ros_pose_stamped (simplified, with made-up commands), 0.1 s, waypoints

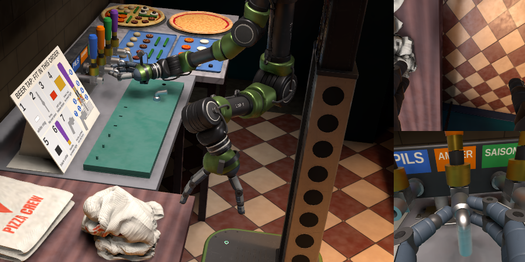R 651 -264 82, 99 -6 -10, -5 -100 3, 16, tips 0 -16 143, 12 18 145, -12 17 146. L 180 516 111, 10 17 -98, -99 -1 -10, 126, tips 0 75 145, 12 -74 147, -12 -74 147. Base. Camera 106 1697 994, 9 -86 -50, -99 -14 6
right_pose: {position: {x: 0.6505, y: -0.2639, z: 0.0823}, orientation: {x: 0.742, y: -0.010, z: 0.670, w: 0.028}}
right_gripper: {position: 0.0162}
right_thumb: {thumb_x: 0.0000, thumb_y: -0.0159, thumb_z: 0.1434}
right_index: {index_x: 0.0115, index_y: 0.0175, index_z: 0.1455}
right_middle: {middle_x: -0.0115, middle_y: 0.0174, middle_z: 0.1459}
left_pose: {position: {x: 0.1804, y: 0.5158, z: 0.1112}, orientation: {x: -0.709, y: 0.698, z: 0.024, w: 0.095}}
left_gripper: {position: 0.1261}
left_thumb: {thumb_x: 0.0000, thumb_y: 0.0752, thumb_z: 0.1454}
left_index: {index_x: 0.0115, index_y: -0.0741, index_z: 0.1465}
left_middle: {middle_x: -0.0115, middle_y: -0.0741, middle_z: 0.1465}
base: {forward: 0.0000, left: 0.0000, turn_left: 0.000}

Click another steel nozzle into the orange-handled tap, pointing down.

right_pose: {position: {x: 0.6656, y: -0.2651, z: 0.0849}, orientation: {x: 0.741, y: -0.011, z: 0.671, w: 0.024}}
right_gripper: {position: 0.0021}
right_thumb: {thumb_x: 0.0000, thumb_y: 0.0116, thumb_z: 0.1290}
right_index: {index_x: 0.0115, index_y: -0.0058, index_z: 0.1357}
right_middle: {middle_x: -0.0115, middle_y: -0.0067, middle_z: 0.1349}
left_pose: {position: {x: 0.1813, y: 0.5158, z: 0.1111}, orientation: {x: -0.710, y: 0.698, z: 0.024, w: 0.089}}
base: {forward: 0.0002, left: 0.0000, turn_left: 0.000}
